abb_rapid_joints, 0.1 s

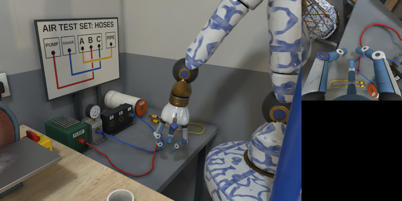R joints -19 5 24 142 -6 24 27, 291 207 93, 12 10 -99, 93 34 14, 28, tips 0 -22 147, 20 8 146, -19 11 146. Torso joints 521. Base. Camera -265 607 506, 80 -48 -36, -51 -86 1
MoveAbsJ [-19.0,5.5,23.6,142.3,-5.7,23.8,27.1], vmax, fine, tool0;
g_MoveTo 27.5;
Set_thumb [0.0,-21.5,146.5];
Set_index [19.9,8.3,146.3];
Set_middle [-19.4,11.0,146.3];
Set_torso [521.5];
Set_base [0.0,0.0,0.0];

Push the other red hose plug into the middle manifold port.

MoveAbsJ [-18.3,4.3,24.0,142.6,-3.9,23.9,25.0], vmax, fine, tool0;
g_MoveTo 27.2;
Set_thumb [0.0,-22.0,147.2];
Set_index [19.0,10.1,146.6];
Set_middle [-19.0,10.9,146.1];
Set_base [-0.1,-0.1,0.0];
